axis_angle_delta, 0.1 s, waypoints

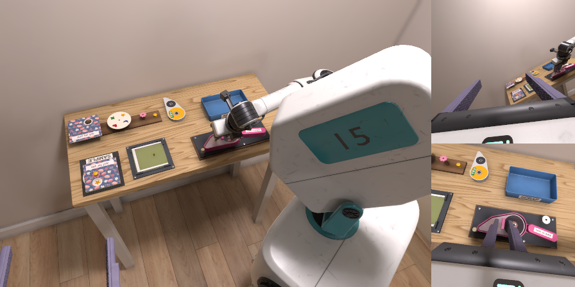R 503 -199 852, 43 -22 -87, -45 -89 0, 26. L 349 382 1202, 84 -53 -9, -53 -78 -33, 128. Base. Camera 89 349 1667, 39 -48 -78, -75 -67 4

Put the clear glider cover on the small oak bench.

right position: 0.0 0.0 0.0; rotation: 0.12 0.92 0.38 0.1; gripper: 0.2
base: 0.0 0.0 0.0
